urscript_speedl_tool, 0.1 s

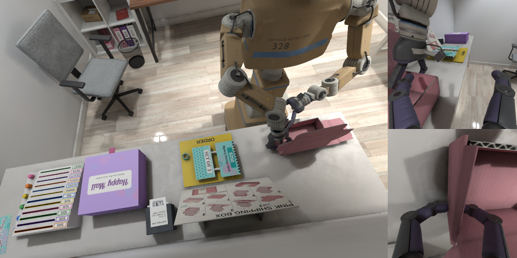R 325 950 342, 27 95 -18, 95 -23 19, 11, tips 0 -14 130, 0 14 130. L 313 873 484, -89 16 -42, -43 -1 90, 126, tips 0 85 140, 0 -84 140. Base. Camera 1767, -11 89 44, 99 12 0

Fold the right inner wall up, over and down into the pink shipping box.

speedl(in_tool([0.000, 0.000, 0.000, 0.00, 0.00, 0.00]), a=5) # right
rq_move(255) # right
set_thumb([0.000, 0.000, 0.000]) # right
set_index([0.000, 0.000, 0.000]) # right
speedl(in_tool([-0.029, 0.062, 0.142, 0.20, 0.20, 0.01]), a=5) # left
rq_move(0) # left
set_thumb([0.000, 0.000, 0.000]) # left
set_index([0.000, 0.000, 0.000]) # left
set_base([0.000, 0.000, 0.00])
